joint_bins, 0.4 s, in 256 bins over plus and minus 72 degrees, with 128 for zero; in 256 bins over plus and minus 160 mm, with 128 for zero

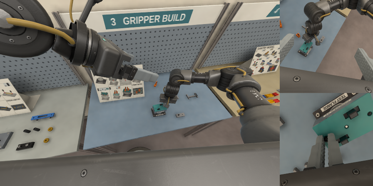R joints 75 32 -100 100 -74 -16 168, 470 -225 961, 0 -1 -100, 18 98 -1, 8. L joints 138 29 -87 144 -42 -5 -13, 335 -17 1449, 32 -74 -59, -88 -47 12, 110. Torso joints 925. Base. Camera 123 -5 1612, 59 -4 -80, -6 -100 0

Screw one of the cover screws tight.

128 129 128 128 129 128 128 53 128 128 128 128 128 128 128 255 128 128 128 128
